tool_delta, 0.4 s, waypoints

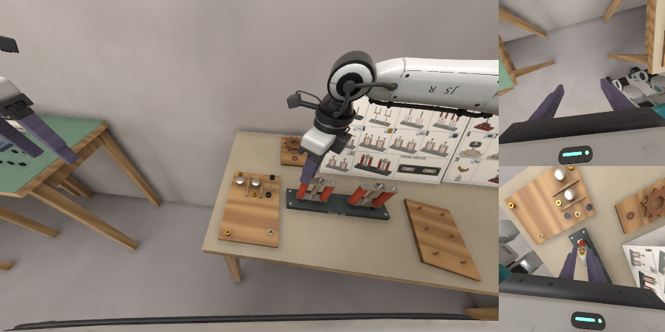R 163 362 287, 0 100 1, 69 -1 73, 23. L -459 269 277, 0 100 0, 98 0 -20, 92. Base. Head -1 48. Camera 498, 0 75 67, 100 0 0

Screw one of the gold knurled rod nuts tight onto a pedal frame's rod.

R500500500500500502477
